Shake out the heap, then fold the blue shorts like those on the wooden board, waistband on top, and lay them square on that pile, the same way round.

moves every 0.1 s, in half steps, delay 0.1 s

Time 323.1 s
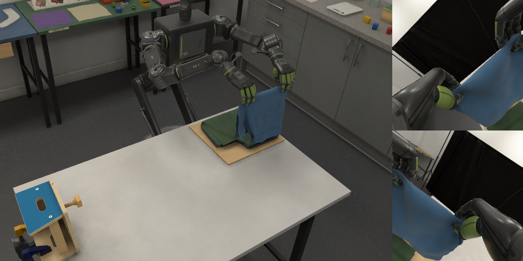C538 R568753634528594480567466434004t518541623i523560626m504558626r487553622l472554609e470750673 L606751662509594467461534585003t517459622i519440626m503442625r487446622l473446609e605752765

R490510510 L492510512e506502508
R488512514 L490510514
R489512516 L489512516
R489510516 L489512516
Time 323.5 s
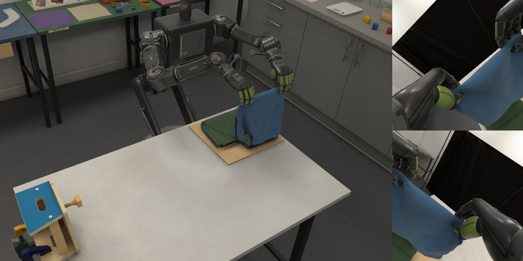C538 R567757637528594480567466434004t518541623i523560626m504558626r487553622l472554609e468753673 L605755664510594466461535585003t517459622i519440626m503442625r487446622l473446609e606754767

R487508516498500500500 L489510518500502500500
R487508516498500498500 L489508518498502498500
R489508518498500498500 L489508518
R487506516498500498500 L489508516498500500500
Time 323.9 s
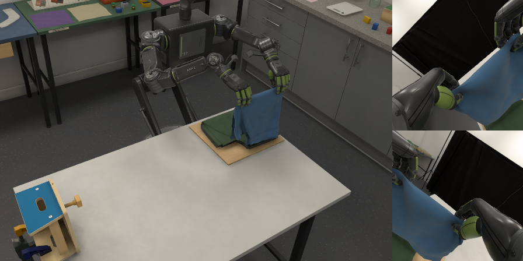C538 R564759640529593479566464434004t518541623i523560626m504558626r487553622l472554609e465755672 L602758667510593465462536585003t517459622i519440626m503442625r487446622l473446609e608757770

R485506518498500498500 L487506518498500500500
R487504518498500498500 L487504518498500498500
R490500512 L492500512
hold
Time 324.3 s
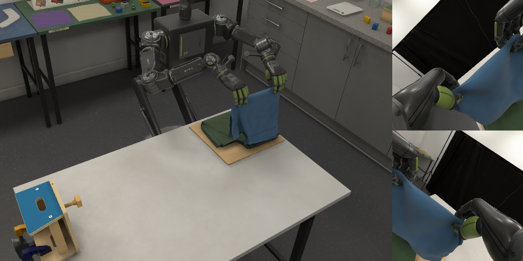C538 R562761643530593477566462435004t518541623i523560626m504558626r487553622l472554609e461758672 L600759670511593464462537585003t517459622i519440626m503442625r487446622l473446609e609760773

hold
hold
L498498502
hold
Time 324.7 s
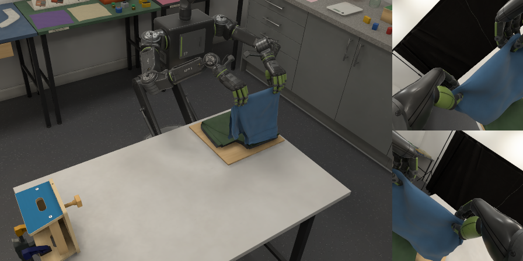C538 R562761643530593477566463435004t518541623i523560626m504558626r487553622l472554609e461758672 L600760670511593464462537585003t517459622i519440626m503442625r487446622l473446609e609760773

hold
hold
hold
hold
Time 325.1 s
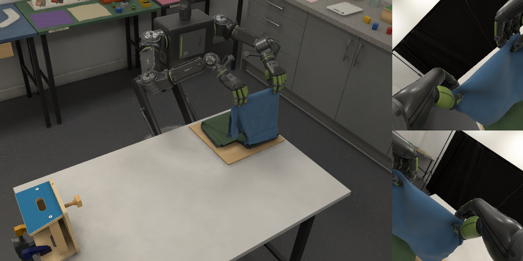C538 R562761643530593477566463435004t518541623i523560626m504558626r487553622l472554609e461758672 L600760670511593464462537585003t517459622i519440626m503442625r487446622l473446609e609760773

hold
hold
hold
hold
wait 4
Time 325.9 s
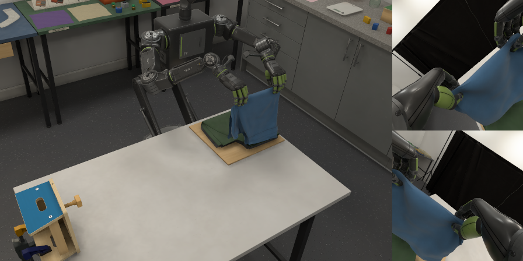C538 R562761643530593477566463435004t518541623i523560626m504558626r487553622l472554609e461758672 L600760670511593464462537585003t517459622i519440626m503442625r487446622l473446609e609760773

hold
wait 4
R496500502494500494500 L498500504492500496500
R494506504488500488500 L496504506484500493500
R492508506486500484500 L494510506482500493500
